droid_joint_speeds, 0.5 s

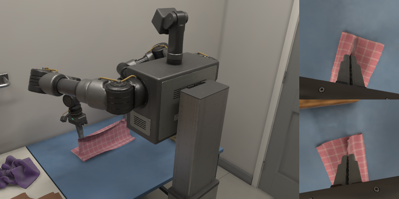R joints 89 16 -113 85 -66 10 67, 513 -133 928, -16 6 -99, -99 -5 15, 2. L joints 89 23 -113 91 -68 9 70, 498 183 931, -18 -6 -98, 98 4 -18, 2. Torso joints 839. Base. Camera -690 844 1755, 65 -63 -41, -68 -73 4

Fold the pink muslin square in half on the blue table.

[0.11, 0.14, 0.14, 0.59, -0.10, -0.17, 0.41, 0.98, 0.09, 0.17, 0.11, 0.61, -0.07, -0.21, 0.40, 1.00, 0.000, 0.000, 0.000, 0.000]
